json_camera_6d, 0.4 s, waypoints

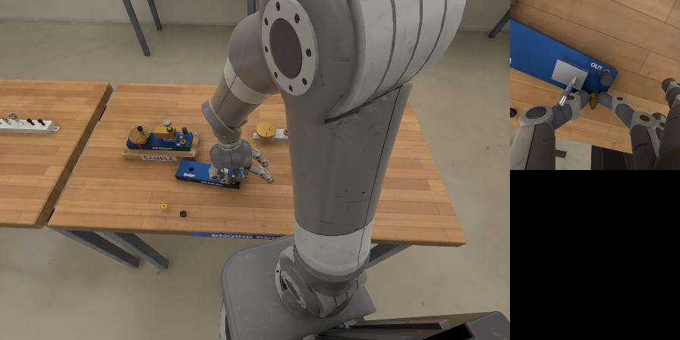R -64 24 779, 0 54 84, 98 -19 12, 11, tips 0 -21 175, 30 104 171, 0 14 178, -30 106 171. Base. Camera 720, 0 -53 -85
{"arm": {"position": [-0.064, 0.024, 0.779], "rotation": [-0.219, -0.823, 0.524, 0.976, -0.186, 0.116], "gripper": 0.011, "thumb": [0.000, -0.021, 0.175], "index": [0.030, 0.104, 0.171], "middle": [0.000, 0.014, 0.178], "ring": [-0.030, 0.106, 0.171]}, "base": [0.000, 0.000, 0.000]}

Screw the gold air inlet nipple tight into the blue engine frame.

{"arm": {"position": [-0.064, 0.024, 0.780], "rotation": [-0.210, -0.825, 0.525, 0.978, -0.180, 0.109], "gripper": 0.014, "thumb": [0.000, -0.023, 0.175], "index": [0.030, 0.105, 0.171], "middle": [0.000, 0.016, 0.178], "ring": [-0.030, 0.107, 0.170]}, "base": [0.000, 0.000, 0.000]}
